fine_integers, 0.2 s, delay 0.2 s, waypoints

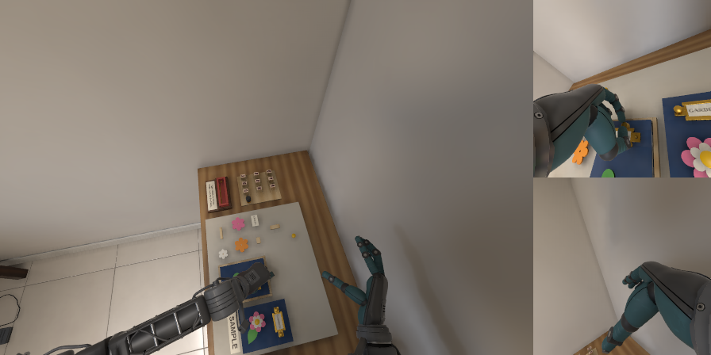R 371 -125 342, 62 68 -38, 77 -44 46, 96, tips 15 -12 123, 21 106 124, 4 106 125, -13 107 122. L 281 63 75, 0 -1 -100, -86 51 0, 2, tips 18 -34 107, 23 -56 108, 7 -45 63, -10 -43 56. Base. Camera 223 21 900, 47 15 -87, 31 -95 0
37134,-12541,34244,-19333,-15536,-16351,9600,1494,-1203,12306,2111,10564,12424,395,10632,12533,-1255,10668,12163,28053,6337,7543,15573,-27195,105,156,1753,-3369,10680,2265,-5586,10835,674,-4464,6273,-1028,-4297,5625,0,0,0

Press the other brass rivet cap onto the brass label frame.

37195,-12584,34317,-19343,-15532,-16366,9600,1492,-1200,12307,2112,10562,12425,393,10631,12533,-1256,10666,12164,26657,6404,6643,15584,-27223,22,0,1953,-4369,10180,2108,-4628,10225,672,-4466,6264,-1026,-4301,5618,-50,-23,3
